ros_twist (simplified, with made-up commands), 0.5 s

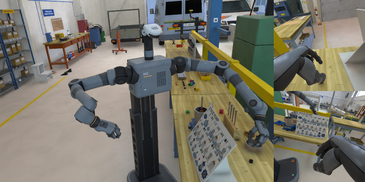R 332 -381 283, -32 27 -91, 64 77 0, 24, tips 17 26 124, 25 67 125, 6 67 125, -13 40 66. L 628 374 149, -13 -42 -90, -99 15 7, 17, tips 16 -23 123, 26 -70 125, 6 -44 75, -13 -40 67. Base. Camera 1285 -594 933, -86 34 -38, 39 92 -7

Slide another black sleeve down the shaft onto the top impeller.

right_twist: {linear: {x: 0.000, y: 0.000, z: 0.000}, angular: {x: 0.00, y: 0.00, z: 0.00}}
right_gripper: {position: 0.024}
right_thumb: {thumb_x: 0.000, thumb_y: 0.000, thumb_z: 0.000}
right_index: {index_x: 0.000, index_y: 0.000, index_z: 0.000}
right_middle: {middle_x: 0.000, middle_y: 0.000, middle_z: 0.000}
right_ring: {ring_x: 0.000, ring_y: 0.000, ring_z: 0.000}
left_twist: {linear: {x: 0.013, y: 0.087, z: -0.158}, angular: {x: 0.00, y: 0.00, z: 0.24}}
left_gripper: {position: 0.017}
left_thumb: {thumb_x: 0.000, thumb_y: 0.000, thumb_z: 0.000}
left_index: {index_x: 0.000, index_y: 0.000, index_z: 0.000}
left_middle: {middle_x: 0.000, middle_y: 0.000, middle_z: 0.000}
left_ring: {ring_x: 0.000, ring_y: 0.000, ring_z: 0.000}
cmd_vel: {linear: {x: 0.000, y: 0.000}, angular: {z: 0.000}}
